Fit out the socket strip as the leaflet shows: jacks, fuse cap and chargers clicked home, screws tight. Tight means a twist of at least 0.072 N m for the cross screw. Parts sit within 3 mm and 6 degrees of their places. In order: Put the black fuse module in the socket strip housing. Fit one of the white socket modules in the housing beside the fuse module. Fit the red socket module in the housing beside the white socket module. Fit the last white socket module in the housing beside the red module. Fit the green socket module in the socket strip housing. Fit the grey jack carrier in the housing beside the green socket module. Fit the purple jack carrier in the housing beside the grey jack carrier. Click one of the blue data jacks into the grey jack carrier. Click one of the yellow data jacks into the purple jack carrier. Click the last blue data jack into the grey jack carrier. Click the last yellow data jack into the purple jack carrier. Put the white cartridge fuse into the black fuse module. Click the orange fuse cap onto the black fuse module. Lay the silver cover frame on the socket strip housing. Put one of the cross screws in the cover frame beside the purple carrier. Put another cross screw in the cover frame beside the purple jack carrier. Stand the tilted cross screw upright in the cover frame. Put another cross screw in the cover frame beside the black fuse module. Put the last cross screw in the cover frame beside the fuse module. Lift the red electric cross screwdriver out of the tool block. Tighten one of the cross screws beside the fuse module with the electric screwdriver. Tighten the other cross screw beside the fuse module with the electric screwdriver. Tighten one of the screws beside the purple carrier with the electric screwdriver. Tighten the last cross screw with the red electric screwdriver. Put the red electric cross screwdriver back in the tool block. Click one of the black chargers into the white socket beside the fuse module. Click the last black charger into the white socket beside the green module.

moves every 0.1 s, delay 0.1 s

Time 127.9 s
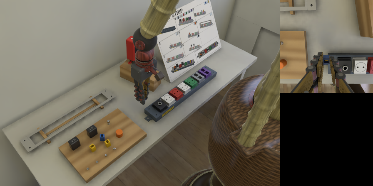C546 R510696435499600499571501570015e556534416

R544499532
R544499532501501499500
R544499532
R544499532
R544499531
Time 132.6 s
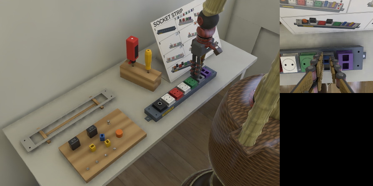C546 R569705480500600500573500568018e585538447

hold
hold
R501498500
R500490499
R499480498
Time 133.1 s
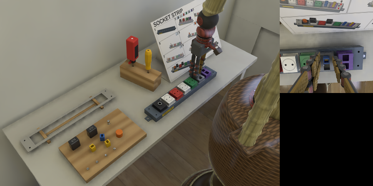C546 R569704480501600500573500568031e585537447

R488475491
R474478481500501500500
R462485474
R455492471500501500500
R454497467499502501500
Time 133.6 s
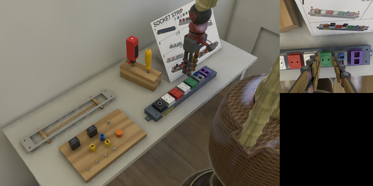C546 R554694470501600501574498567031e578530435

R456499465
R458499464499502501500
R459499462
R459499461499501502500
R460499460499502502500
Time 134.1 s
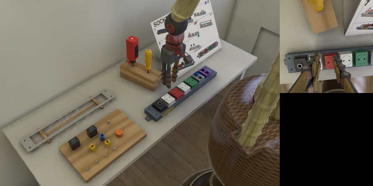C546 R531694451501600501576498565031e566531423

R461499459
R462499458499502501500
R463499458
R463499458498501501500
R463499457498502501500
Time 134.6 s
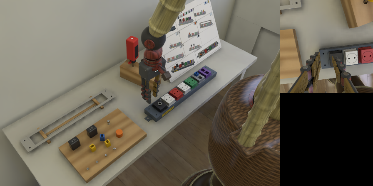C546 R510694429501600501578498563031e555533411

R463499457
R464499457499502501500
R464499457
R463500457499502501500
R464501457
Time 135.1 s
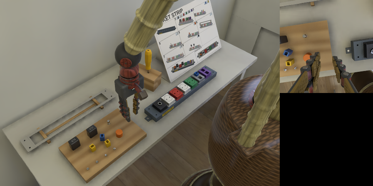C546 R490695406501600501580498560031e544537398

R464501458499501501500
R466502459499502501500
R473505467
R481507477
R490505487
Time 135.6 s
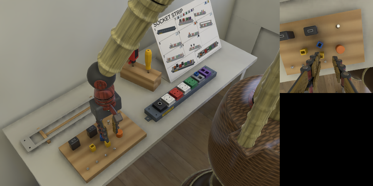C546 R474697387501600501581498558031e536543387

R497502495
hold
hold
hold
hold
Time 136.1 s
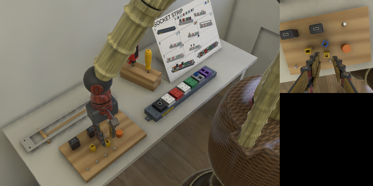C546 R473698386501600500581499558031e535544387

R500507501500501501500
R500515503
R501519503500500501500
R501516501
R502509500
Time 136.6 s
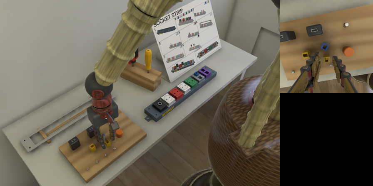C546 R472705387500600500582500558031e532548387

hold
R501498499
hold
R501499500500500500477
hold
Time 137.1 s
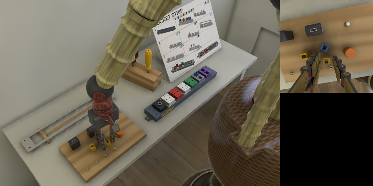C546 R472707387499600500582500558031e531550387

hold
hold
hold
hold
hold
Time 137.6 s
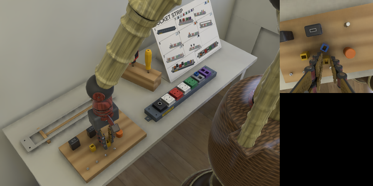C546 R472707387499600500582500558017e531550387

R501498499
hold
hold
R502496500
R504486501
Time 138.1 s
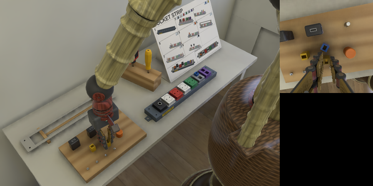C546 R472706387499600500582500558016e531550387

R508475504500498500500
R520470513500492500500
R533472522500487500500
R542481528500484500500
R546490530500483499500
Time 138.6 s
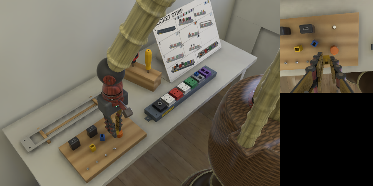C546 R485694396498600499571502571016e543537392

R546496532501482499500
R545498533501481499500
R544499535501481499500
R544499537501481499500
R544499538501481499500
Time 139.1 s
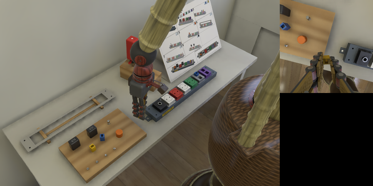C546 R509693414499600499542502591016e555531403

R542499539501481499500
R542499539502481499500
R541499540502481500500
R541499541501481499500
R540499541501482499500
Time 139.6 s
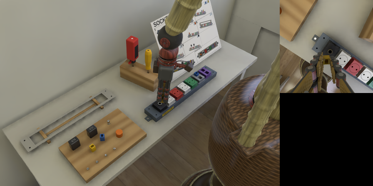C546 R530693435499600498508502600016e567528416

R540500542502482499500
R540500542502481499500
R540499542502481499500
R540499542502481499500
R540499542502481499500
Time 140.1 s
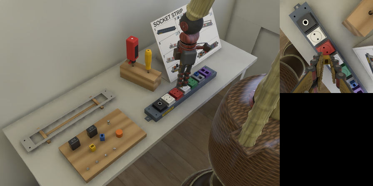C546 R551694458499600499474501596016e578528428

R539500542501481499500
R539500543501481499500
R539502543502481499500
R539505541502482498500
R536507538501484498500
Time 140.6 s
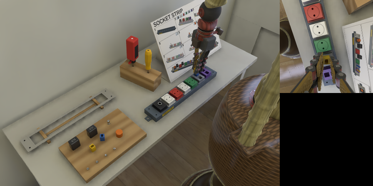C546 R569695478498600499445500583016e587530439

R527511529501488499500
R517512518501492499500
R509508508501496499500
hold
R500499499501499500500
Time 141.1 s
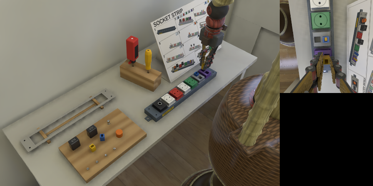C546 R579700489500600499432501573016e593535449

hold
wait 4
R501499500
hold
hold
hold
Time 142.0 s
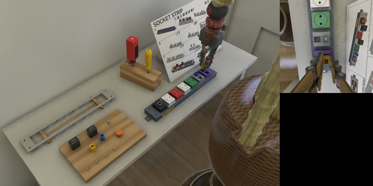C546 R579700489500600500431500573016e593536449

R501499499
R500502499501501500500
R500504500
R500504500
R500504500500501500500
R501504499
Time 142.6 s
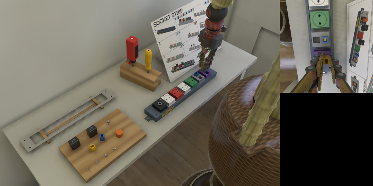C546 R578702489500600500432500574016e592537450

R501504499
R501503500
R501504500
R501504499
R501504499
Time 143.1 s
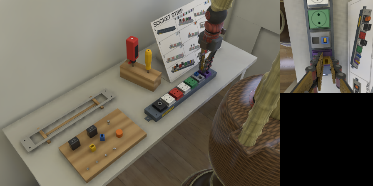C546 R578705489500600500433500574016e591539452

R501505499
R501507499
R501508499
R501508499
hold
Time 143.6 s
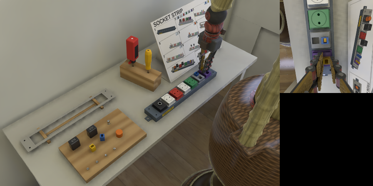C546 R578705489500600500433500574016e591540452

R501507499
R501505499
R501502499
R501500499
R501499499
hold
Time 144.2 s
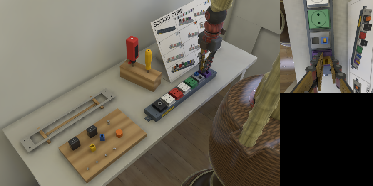C546 R578705489500600500433500574016e591539452

hold
R501499499500500500514
hold
hold
hold
hold
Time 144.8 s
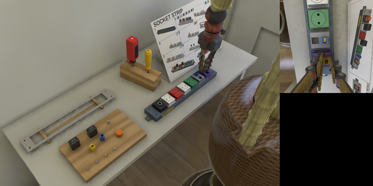C546 R578705489500600500433500574016e591539452

R501498499
hold
hold
R501494499
R500485498
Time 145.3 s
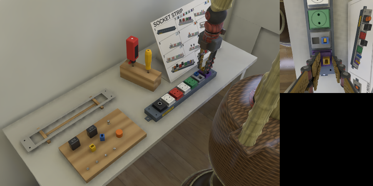C546 R578705489500600500433500574030e592539451

R493478493501501500500
R480478483501503500500
R469483472500505500500
R462489467499506500500
R459493464499507500500
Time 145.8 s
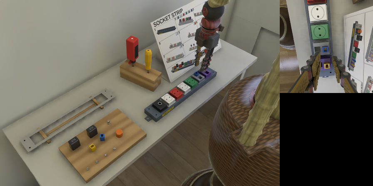C546 R569696481500600501437499577030e586531440

R458496463499508501500
R458498463499507501500
R459499463499507501500
R459498463499507501500
R459498462499507502500
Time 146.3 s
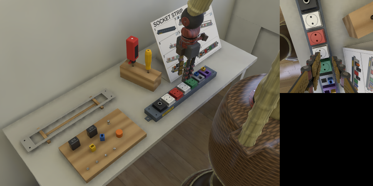C546 R546695461501600501448500585030e573530428

R458499462499507502500
R458500463499507501500
R458499463499507501500
R459499463499507501500
R459499463498507501500
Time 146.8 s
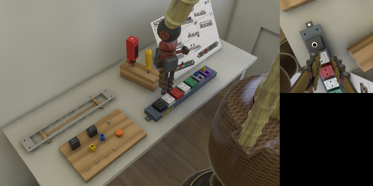C546 R526694444501600502458499591030e563531419

R458499463498508502500
R458499463499508502500
R459499462499507501500
R459499462499507501500
R459499463499507501500
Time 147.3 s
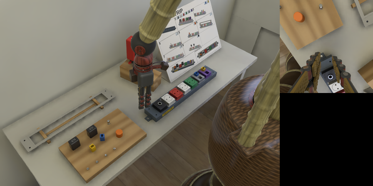C546 R503695424501600501471499596030e552534407

R458499464499507501500
R458500463499507501500
R459501464499507501500
R461502465499507501500
R466504469499506501500
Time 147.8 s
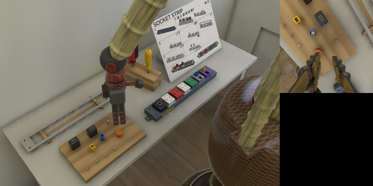C546 R479695402501600501485499599030e538542394

R475506477499504501500
R486506487499503501500
R495502495
R500499499
hold
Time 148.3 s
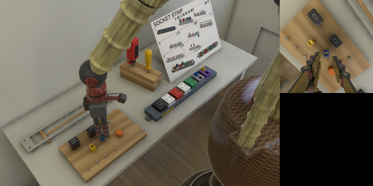C546 R469698394501600501491499600030e533546391

hold
R501507500
R501516500499500501500
R501520500
R500515500
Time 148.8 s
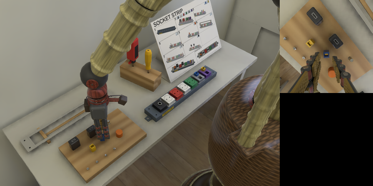C546 R469703394500600500491500600030e531550392

R502508499
R502501499
hold
hold
hold
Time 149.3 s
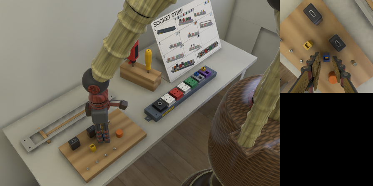C546 R469706394500600499491500600030e530552392

hold
R501498500500500500478
hold
hold
hold
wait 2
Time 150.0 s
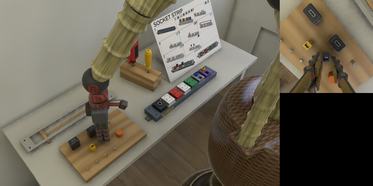C546 R469706394500600499491501600018e530552392

hold
hold
hold
hold
R503493500
R507483503500501500500
